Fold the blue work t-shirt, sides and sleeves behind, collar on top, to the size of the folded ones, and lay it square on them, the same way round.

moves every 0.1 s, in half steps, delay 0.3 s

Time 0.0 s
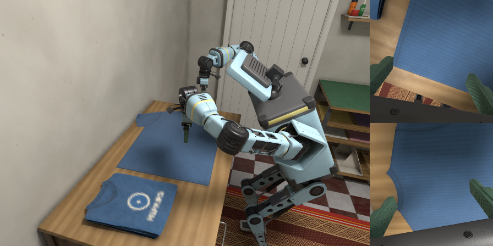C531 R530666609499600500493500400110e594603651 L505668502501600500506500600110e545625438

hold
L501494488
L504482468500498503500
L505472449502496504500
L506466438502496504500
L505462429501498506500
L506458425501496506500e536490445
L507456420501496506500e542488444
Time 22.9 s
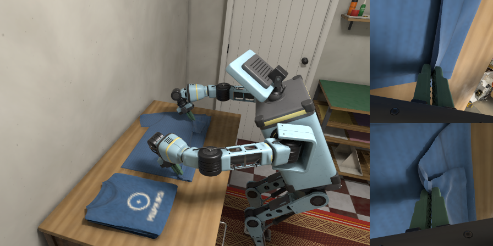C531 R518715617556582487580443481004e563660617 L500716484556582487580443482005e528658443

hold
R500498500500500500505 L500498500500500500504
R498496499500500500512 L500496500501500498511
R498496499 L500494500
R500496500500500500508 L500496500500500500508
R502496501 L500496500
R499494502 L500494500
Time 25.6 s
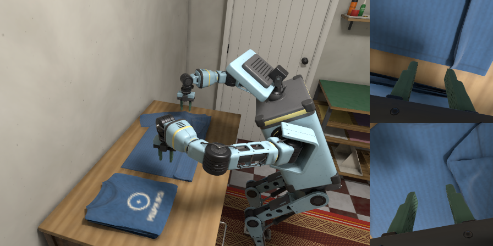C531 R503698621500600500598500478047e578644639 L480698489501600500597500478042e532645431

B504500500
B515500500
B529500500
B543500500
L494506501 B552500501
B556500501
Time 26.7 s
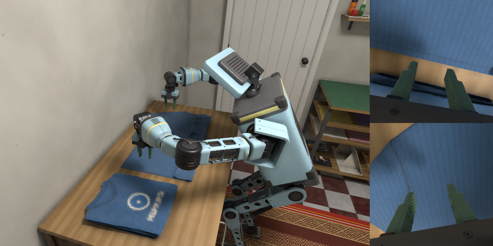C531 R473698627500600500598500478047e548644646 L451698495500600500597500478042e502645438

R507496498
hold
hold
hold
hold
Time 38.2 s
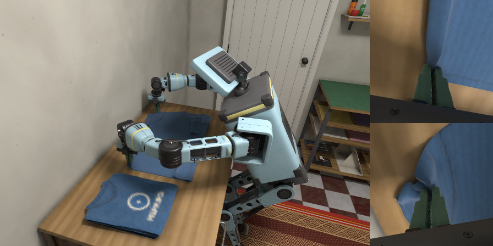C531 R453709633500600500597500477004e530652640 L432714501500600499597500477004e488654449

R543462489501500506500 L528476493501500508500
R548466489503500510500 L530478493503500512500
R552470487503500510500 L533480492505500514500
R557474487502500511500 L535484493504500515500e521488451
R560482487502500511500 L538488493504500515500e523488452
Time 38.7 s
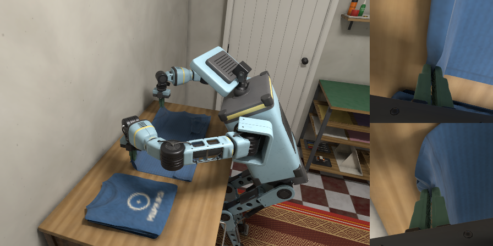C531 R461699631498600501597502477004e538645650 L437708500498600500597502478004e491651442

R562490486503500510500 L539492491504502515500
R562496484503500510495 L537496490504502515500
R562504484501500508500 L540502490505500514500
R560510487501498508500 L539506491505500514500
R558518488502500511500e551502525 L536510492504500515500
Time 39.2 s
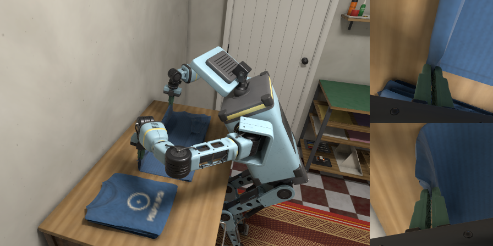C531 R479692627486599504596514478004e553643662 L448703497481598504596519478004e496649429

R554524488502500511500 L533516492504500515500
R551528488503500510500 L532518491504500515500
R546534489503500510500 L528520493504500515500
R539538491503500510500 L524522495502500514500
R533538492501500508500 L521522495503500512500
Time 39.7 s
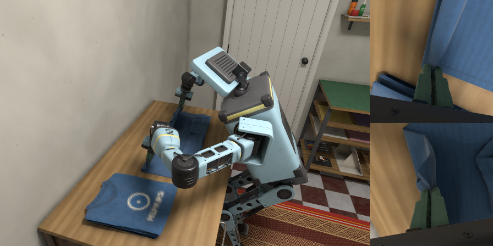C531 R495695623476597505595524478003e567645669 L458705495467594507592533479004e503651419

R528538493501500508500 L516522495503500512500e515510484
R521536495503500510500 L514522495503500512500e512506487
R517536498504500508500 L510522497503500512500
R514534498502500507500 L507522498502500511500
R508530499502500507500 L506518499502502511500
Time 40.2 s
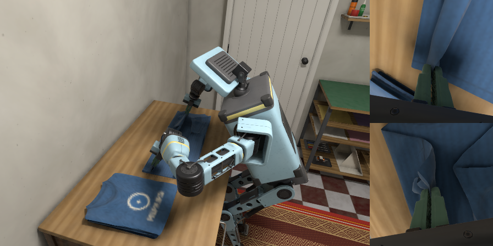C531 R505704621469595507592532479003e576650673 L464710494456589510587545480004e507654414

R506526499501500506500 L503516500503500510500
R503522500501500506500 L503512500502500507500
R500512500
L500502500
R500500500
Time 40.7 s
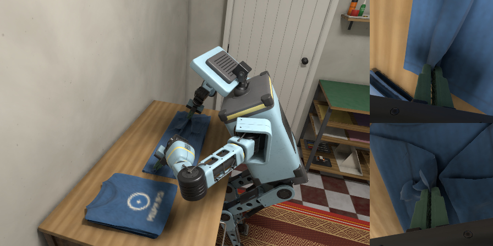C531 R509714620462592509590539479003e579653673 L466716493446583512581555481004e510658412

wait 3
R500498500500500500510 L500500500499500502510
R500496500500500500513 L500498500499500502512
R500496500 L500496500
R500496500500500500508 L500494500500500500508
R500496500 L500494500
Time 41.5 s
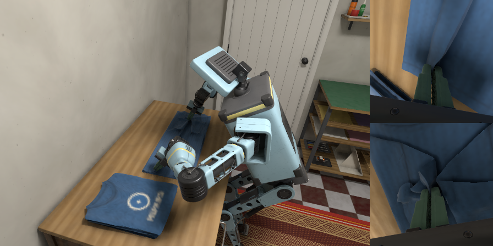C531 R509715620461591509589540479008e579654673 L466717493445582512580557481010e510658411

R500494500 L500494500
R500490500 L501490498
R503484500 L504484498
R506476499 L508478499
R504472498500498500500 L508474499501498498500
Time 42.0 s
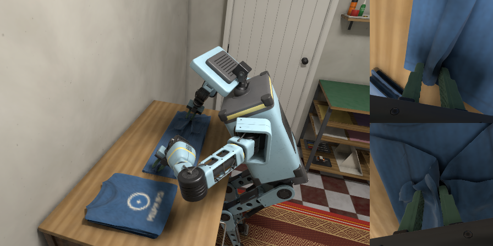C531 R509714620461591509589540479024e579654673 L467715493445582512580557481024e510658411

R500478493501494498500 L508478499502494497500
R495486486502488497500 L508486503502488497500
R490490483502484497500 L509490504504484495500
R488490479504482495503 L511490506505482494503
R488488476502480494500 L514488505506480492500
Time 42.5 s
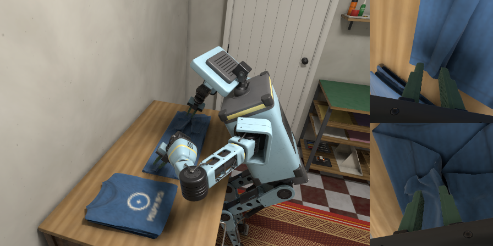C531 R510708619461592509590540482024e580652674 L468710492445583512581556483024e511656410

R486486475502478494500 L512486507506478492500
R484486471504476495500e467484491 L514486508504476491500
R482486467505474494500 L516488509506476489500e482488521
R480486463503474492500 L517488508506474489500
R477486461503474492503 L518486509507472490503
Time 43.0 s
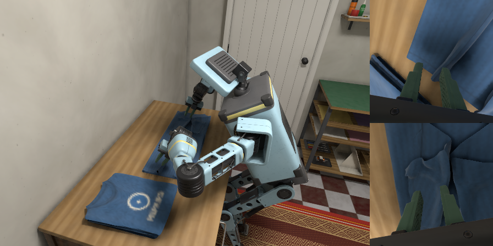C531 R507705613464593505593536499027e574650672 L472706494449586506586551500027e507655414

R477490458503472492500 L520488513506472489500
R473486455505470494500 L519486514506472489500
R470486453505470494500 L519486514508472489500
R470488450504470491500 L522488514508470489500
R468490446504470491500 L524490515507470488500
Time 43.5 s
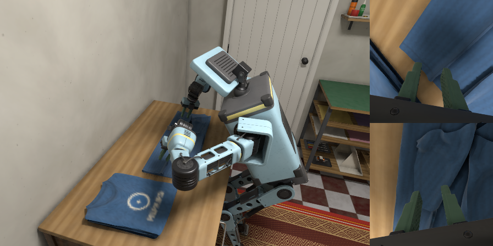C531 R501701603469595500592530524030e561646667 L477703497457590499587542525030e502653420

R464490444503468492503 L524490518507470488503
R463490443503468492500 L526490519507470488500e485490531
R464492441505470494500 L526490519507470488504
R461492439505470494500 L525492521508470489500
R459494437503470492500 L526494522508470489500
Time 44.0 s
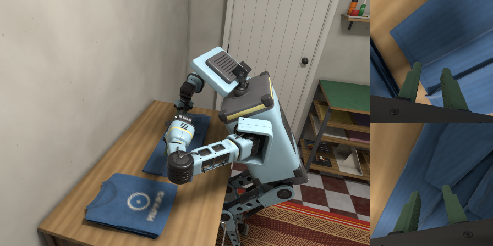C531 R494698590477597497584522549033e545643656 L482700500466594495581532549030e497652427

R459494437503470492500e450490436 L526496522506470489500
R458496436505470494504 L526496522506470489503
R458496436505470494500 L525496523508472489500
R458498436503472492500 L523496522508474489500
R458498439505474494500 L523496522506474489500
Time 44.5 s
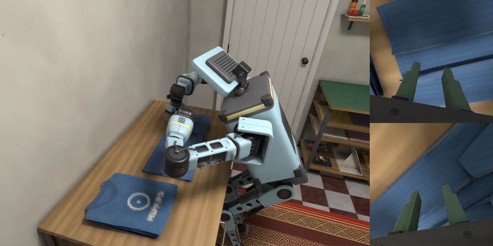C531 R482696572486599495565512575033e530642640 L490697507479598493564519575034e494651434

R460500440504476495500 L523496522504476491500
R460500440504476495500 L523498522506478492500
R462502444504478495503e480500420 L522498521506478492503
R464502448502480497500e482498420 L520500520506478492500
R464500451502480497500 L519500519506482492500
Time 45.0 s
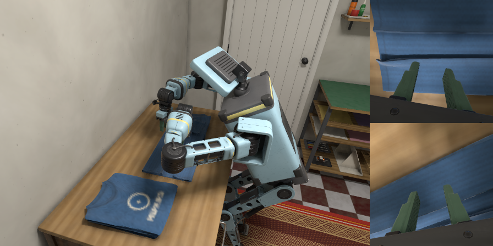C531 R470695554494600497544505590037e519642618 L496696513490599495544509590037e491652440

R468502456502482497500 L517500518505484494500
R473502463502486497500 L514500515502486494500
R484500478501492498500 L508500509502492497500
hold
hold
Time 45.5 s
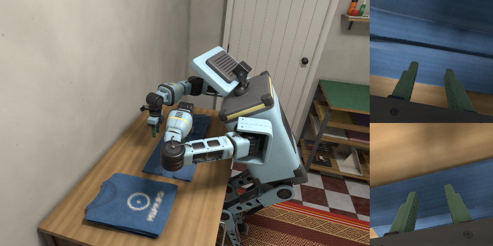C531 R460696540499600500526500597040e515643595 L502696518498600499526501597040e490653444

hold
R500500500 B499502500
B498506500
B496513500
B493520500
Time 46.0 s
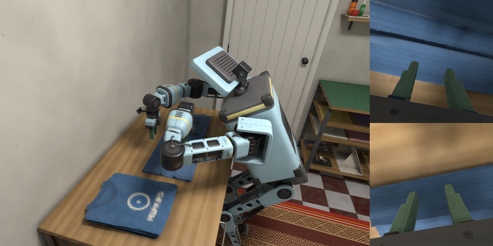C531 R458696537500600500522500598040e515644589 L503696519499600500523500597040e490653445

B492525500
B491529499
B490532499
B489533499
B489533500
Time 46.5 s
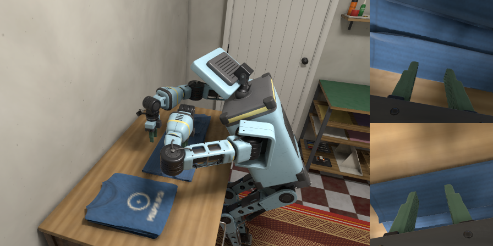C531 R459696529500600500522500597040e516644581 L503696511499600500523500597040e490653436

B490531500
B491528500
B492524500
B494518500
B497511499
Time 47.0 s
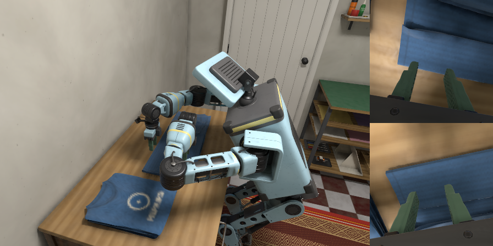C531 R461696510500600500522500597040e518644562 L505696492499600500523500597040e492653418

hold
hold
hold
hold
hold
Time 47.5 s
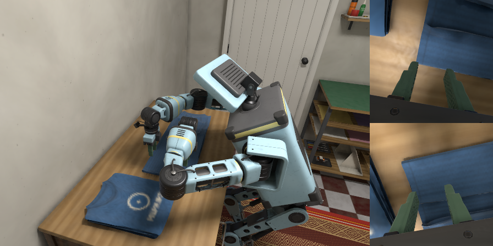C531 R461696501500600501523500597040e518644554 L505696483499600500523500597040e492653409

hold
hold
R498510496 L502512501
R497520490500500500504 L502524501500500500504
R496528485 L502532501
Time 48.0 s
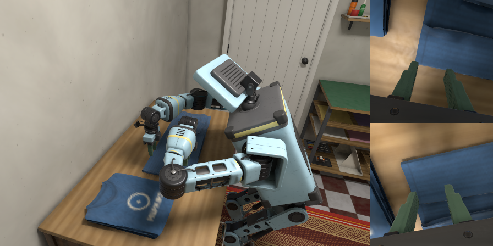C531 R461696502500600500523500597040e518644554 L505696484499600500523500597040e492653409

R496532485 L503536502
R495538486 L503540502
R496542489500500500504 L503542502500500500505
R497544490 L503542502
R498542493 L503540502
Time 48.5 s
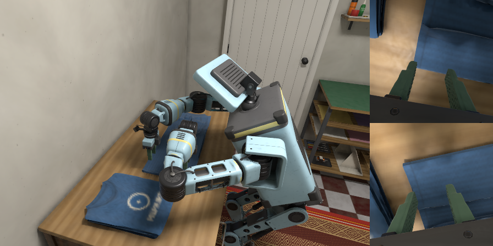C531 R461700500500600500523500597044e518647550 L506701484499600500523500597044e492657409

R498538496 L503534502
R500532497 L503526502
R498518499 L502514501
R498506499500500500503
R500500500
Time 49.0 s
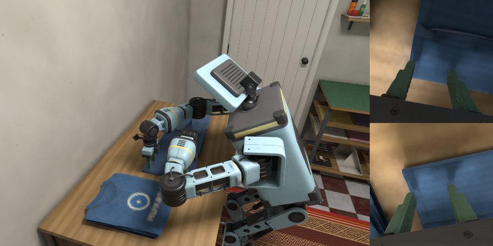C531 R460713497500600500523500597048e519654546 L507713485499600500523500597049e493663410

hold
hold
hold
R500508500 L500508500
R500522500 L500522500
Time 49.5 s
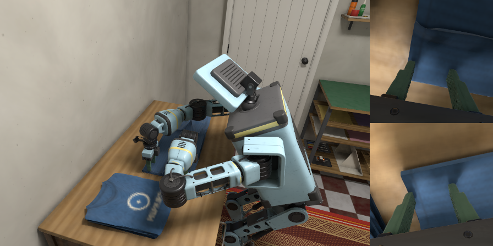C531 R460715497500600500523500597051e519655546 L507715485499600500523500597049e493664410

R500526500 L500526500
R500518500 L498516499
R500510500500500500497 L501508498
R500510500500500500496 L500508500
R500508500
L500506500500500497500
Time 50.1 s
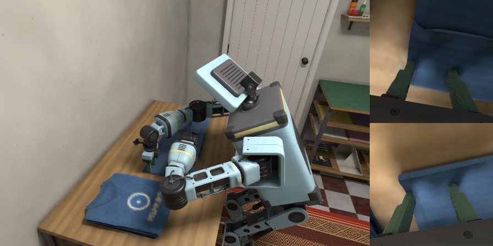C531 R459719497500600500523500597051e519657545 L507719485499600500523500597049e494667409

hold
hold
hold
R502508501500500500503
R502506501500500500496 L498506499500500500494
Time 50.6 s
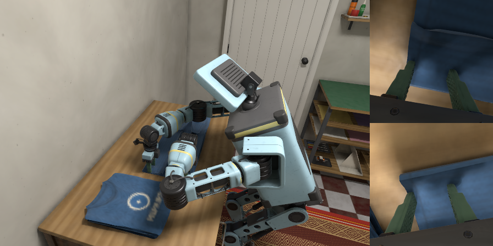C531 R459719497499600500523500597048e519658546 L507719485500600500523500597049e494667410

hold
R500508500501500498500
L500506500
R500508500501500498494 L500508500501500498495
hold
L500506500
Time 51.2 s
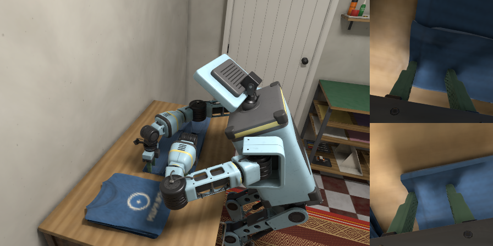C531 R460719497499600500523500597044e519658546 L507719485500600500523500597043e494667410

hold
R499508502500500500495 L500506500500500500495
hold
R500506503
L500508500
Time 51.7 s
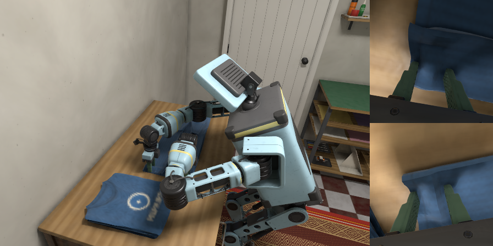C531 R459719497500600500523500597034e519658546 L507719485500600500523500597034e494667409

R500508500501500498495 L500508500501500498494
L500506500
hold
hold
R502508501500500500494 L500506500500500500495
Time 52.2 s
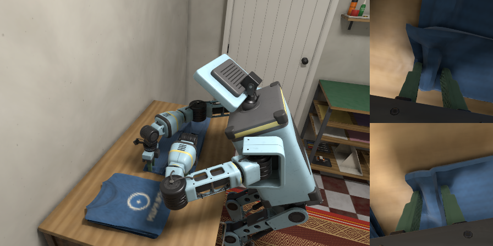C531 R459719497500600500523500597029e519658546 L507719485500600500523500597029e494667409

hold
R499508502 L500508500
hold
R500508500501500498495 L500506500500500500494
hold
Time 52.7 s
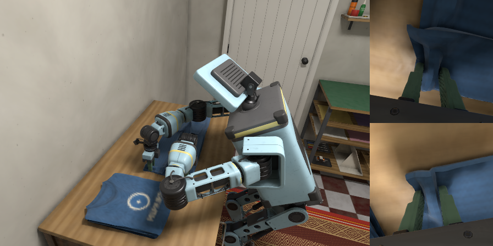C531 R460719497499600500522501597024e519658546 L507719485500600500523500597024e494667409

hold
hold
R500508503500500500494 L500508500501500498494
hold
L500506500
R500508500
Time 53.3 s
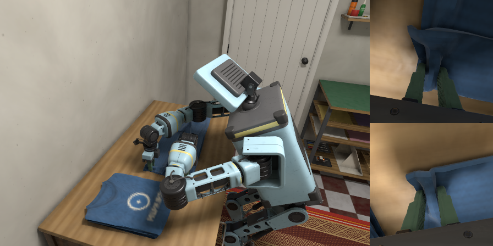C531 R459719497500600500522500597019e519658545 L507719485499600500523500597019e494667410

R500508500501500498495 L500506500500500500495
hold
hold
hold
R500508500500500500495 L500508500501500498496
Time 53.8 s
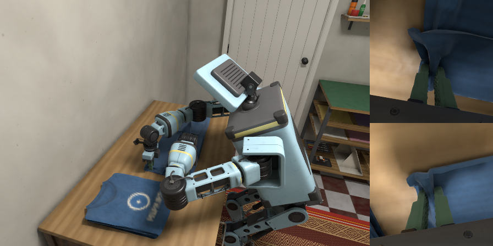C531 R460719497500600500522500597011e519658546 L507719485499600500523500597010e494667409

hold
R500506500 L500506500
hold
R500508500
hold
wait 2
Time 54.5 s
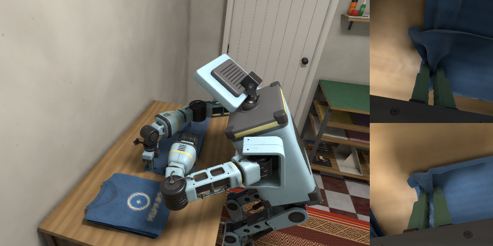C531 R460719497500600500522500598008e519658546 L507719485500600500523500597008e494667409

hold
hold
hold
hold
hold
hold
hold
L500508500
hold
L500506500
hold
hold
hold
hold
hold
hold
hold
hold
L500508500
hold
L500506500
hold
hold
hold
hold
hold
hold
hold
hold
hold
L500508500
hold
L500506500
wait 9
L500508500
hold
L500506500
hold
hold
hold
hold
hold
hold
hold
R498494499498502499500 L500494500496498499500
R498480499496502499500 L500478500493498500500
R500466500494500501500 L500466503494500501500
R500456500493500502500 L500458503493500502500
R498450499490500503500 L502452501492500501500
R498448499490500503500 L500448500492500501500e490460520
R500446500492500501500 L499444502490500503500e490438520
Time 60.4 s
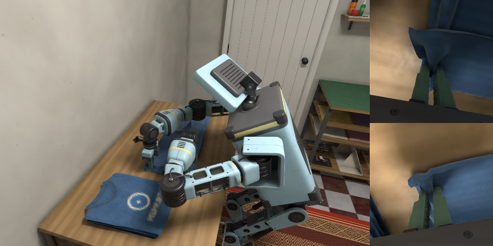C531 R459715497500600497523503597008e518656548 L507715485500600497522503597008e493665411

R500442500492500501500 L500442500490500503500e493430522
R500440500489500502500 L502440501489500502500e496422522
R498440499489500502500 L500438500489500502500e502412521
R498436499490500503500 L499436502489500502500
R498436499490500503500 L500436500489500502500e511420518
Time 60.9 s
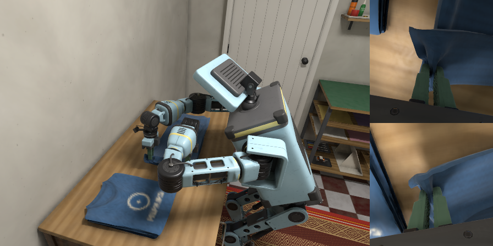C531 R459701497498599490523510597008e518649554 L507702485497599490522511597008e490651417

R500438500489500502500 L500438500489500502500e515418516
R500438500489500502500 L502436501490500503500e521420515
R500438500490500503500 L502440501493500502500e522432511
R498442499 L500442500494500501500e518450506
R498446499497500500500 L500444500
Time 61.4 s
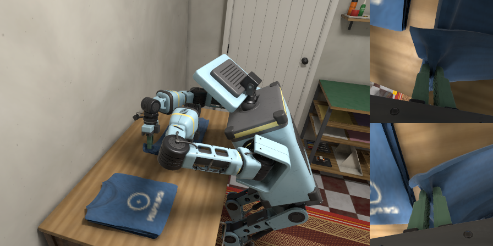C531 R459682497496598479522521595008e518642559 L507683485495598478522522595008e492629422

R498448499 L500446500
R500452500 L500452500
R501456498e508468486 L500456500
R498460499 L499462502
R500468500 L500468500
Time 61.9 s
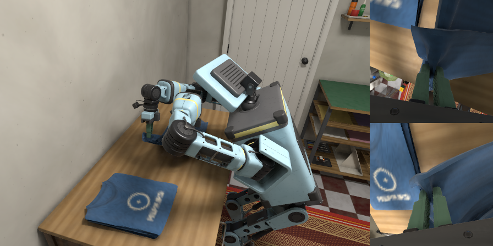C531 R459668497494597475522526594008e520635558 L507668486495597474522526594008e497616424

R500482500 L500482500
hold
hold
hold
hold
